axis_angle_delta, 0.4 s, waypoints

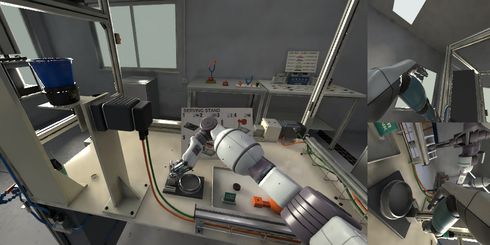R 736 148 93, -3 71 -70, -100 3 8, 21, tips 21 30 153, 22 87 155, 8 55 92. L 294 620 769, 93 27 -25, 0 -68 -73, 119, tips 21 14 152, 30 -130 154, 6 -130 154. Base. Head 10 27. Camera 230 16 600, 88 15 -45, 17 -98 0

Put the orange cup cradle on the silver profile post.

right position: 0.0 -4.3 3.3; rotation: -0.21 0.65 -0.73 6.3; gripper: 4.4; thumb: 0.1 -1.7 0.0; index: -0.1 1.7 0.0; middle: 0.0 -0.1 0.1
left position: 0.0 0.0 0.0; thumb: 0.0 0.0 0.0; index: 0.0 0.0 0.0; middle: 0.0 0.0 0.0
base: 0.0 0.0 0.0
